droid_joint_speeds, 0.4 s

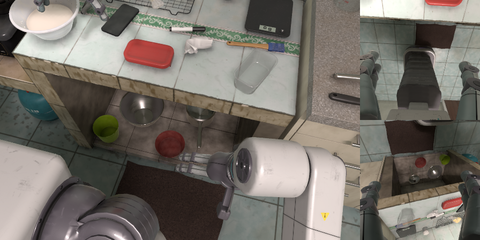R joints -48 45 83 143 -79 101 103, 258 -379 195, 23 24 -94, -3 97 24, 126, tips 0 -75 146, 12 74 147, -12 74 147. L joints 126 24 -85 103 117 -99 172, 503 14 334, 0 0 -100, 0 -100 0, 126, tips 0 75 145, 12 -74 147, -12 -74 147. Torso joints 199. Camera 47 -351 775, 48 11 -87, 25 -97 1

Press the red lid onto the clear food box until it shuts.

[0.38, -0.25, -0.34, 0.03, -0.19, 0.10, -0.14, 0.00, 0.000, 0.000, 0.000, 0.000, 0.000, 0.000, 0.000, 0.000, 0.000, 0.05, 0.07, -0.04, 0.09, 0.05, 0.04, 0.01, 0.00, 0.000, 0.000, 0.000, 0.000, 0.000, 0.000, 0.000, 0.000, 0.000, 0.004]
